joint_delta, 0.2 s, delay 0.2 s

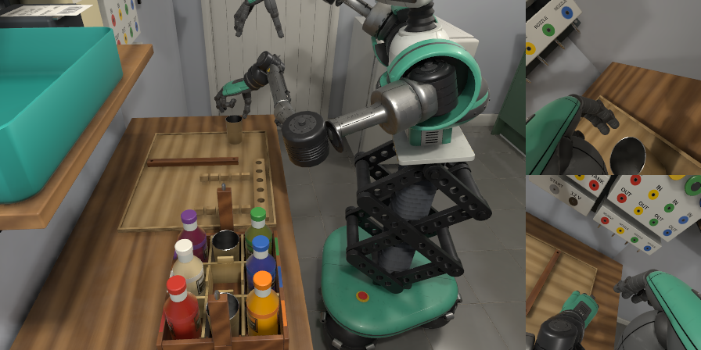R joints 126 25 -76 100 -99 100 -107, 484 -4 371, 0 0 -100, 100 0 0, 96, tips 15 -12 123, 21 106 124, 4 106 125, -13 107 122, -28 104 102. L joints 81 27 -73 104 35 -76 63, 572 -22 119, 14 -8 -99, -97 20 -16, 60, tips 15 -10 124, 23 -84 125, 6 -85 125, -10 -40 66, -21 -39 60. Torso joints 192. Base. Camera 299 1026 641, 14 -80 -58, -99 -17 0

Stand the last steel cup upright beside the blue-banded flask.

L482505475493473530516491t500495500i500505500m500505500r500500500l500500501 B500500500
